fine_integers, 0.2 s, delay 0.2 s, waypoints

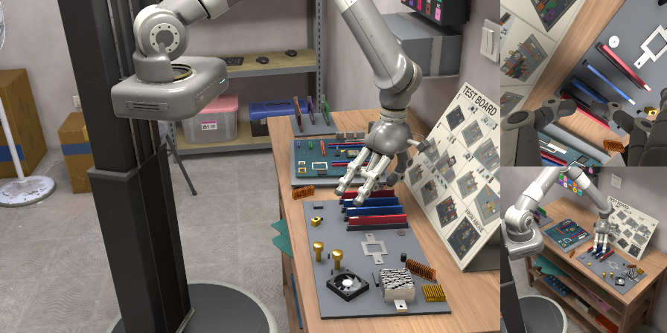R 598 47 67, -5 -6 -100, -56 -83 7, 21, tips 0 -23 158, 30 124 157, 0 21 160, -30 125 157. Base. Camera 713 -1104 717, -33 83 -46, 94 34 -7
59780,4669,6689,29354,-9024,-402,2068,0,-2347,15774,3034,12440,15692,0,2051,15968,-3035,12480,15659,0,0,0

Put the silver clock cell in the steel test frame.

62077,-229,6532,28477,-11556,-495,2097,0,-2331,15784,3034,12453,15679,0,2102,15938,-3034,12489,15703,3,0,-2
